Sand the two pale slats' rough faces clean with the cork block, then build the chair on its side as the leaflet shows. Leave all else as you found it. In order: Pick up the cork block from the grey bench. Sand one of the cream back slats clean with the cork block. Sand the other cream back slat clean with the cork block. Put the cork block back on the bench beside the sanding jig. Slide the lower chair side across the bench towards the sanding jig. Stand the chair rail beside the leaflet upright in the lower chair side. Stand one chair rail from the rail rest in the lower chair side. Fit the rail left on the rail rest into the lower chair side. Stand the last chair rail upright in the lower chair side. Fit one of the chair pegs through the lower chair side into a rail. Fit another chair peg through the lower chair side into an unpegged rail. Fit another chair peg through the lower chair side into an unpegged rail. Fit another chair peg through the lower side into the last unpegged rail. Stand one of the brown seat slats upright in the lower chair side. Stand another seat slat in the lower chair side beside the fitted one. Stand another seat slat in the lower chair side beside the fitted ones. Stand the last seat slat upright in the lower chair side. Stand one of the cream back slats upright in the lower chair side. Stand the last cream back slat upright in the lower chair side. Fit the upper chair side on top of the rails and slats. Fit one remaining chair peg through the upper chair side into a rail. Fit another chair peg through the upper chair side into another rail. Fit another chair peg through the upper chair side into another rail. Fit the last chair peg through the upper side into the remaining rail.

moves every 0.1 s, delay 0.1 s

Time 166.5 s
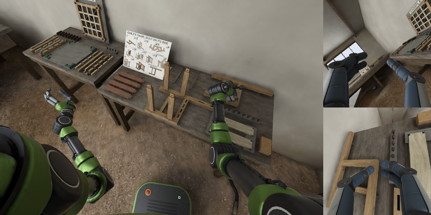C555 R618676390570572497473523407016t500483645i512516646m488516646e564642290 L348648378436470571535571561045t500532646i512470646m488469646e436657264 E508555

R481550497479501502500
R486535497485501502500
hold
hold
hold
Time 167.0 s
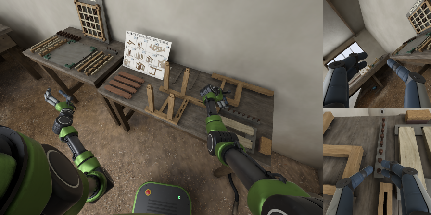C555 R612692389568570479471500404018t500482645i512517646m488516646e562635298 L348648377436470571535571561045t500532646i512470646m488469646e437657263 E508555

hold
hold
R502503499
R503507499
R503509499
